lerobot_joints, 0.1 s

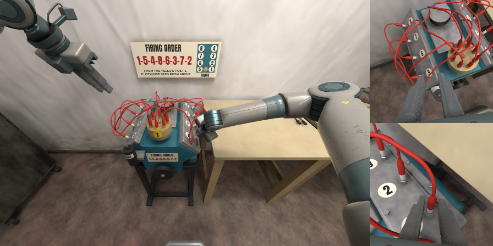R joints 96 29 -113 114 52 -64 157, 662 -88 41, 53 10 -85, -71 -49 -50, 25. L joints 125 59 -93 117 97 -86 47, 579 298 368, 47 -11 -88, -22 -98 0, 25. Torso joints 658. Base. Head 0 40. Camera 140 1 572, 76 0 -65, 0 -100 0
{"right_j1.pos": 96.1, "right_j2.pos": 29.3, "right_j3.pos": -113.0, "right_j4.pos": 113.9, "right_j5.pos": 51.7, "right_j6.pos": -64.3, "right_j7.pos": 156.9, "right_grip.pos": 20, "left_j1.pos": 124.5, "left_j2.pos": 59.3, "left_j3.pos": -92.6, "left_j4.pos": 116.9, "left_j5.pos": 97.5, "left_j6.pos": -86.0, "left_j7.pos": 46.6, "left_grip.pos": 20, "t1.pos": 657.9, "forward.pos": 0.0, "left.pos": 0.0, "turn_left.pos": 0.0, "pan.pos": -0.1, "tilt.pos": 40.1}

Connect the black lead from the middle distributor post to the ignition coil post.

{"right_j1.pos": 97.6, "right_j2.pos": 30.0, "right_j3.pos": -112.5, "right_j4.pos": 116.4, "right_j5.pos": 52.9, "right_j6.pos": -65.7, "right_j7.pos": 157.6, "right_grip.pos": 20, "left_j1.pos": 124.5, "left_j2.pos": 59.3, "left_j3.pos": -92.6, "left_j4.pos": 116.9, "left_j5.pos": 97.5, "left_j6.pos": -86.0, "left_j7.pos": 46.6, "left_grip.pos": 20, "t1.pos": 657.7, "forward.pos": 0.0, "left.pos": 0.1, "turn_left.pos": 0.0, "pan.pos": 0.0, "tilt.pos": 40.0}
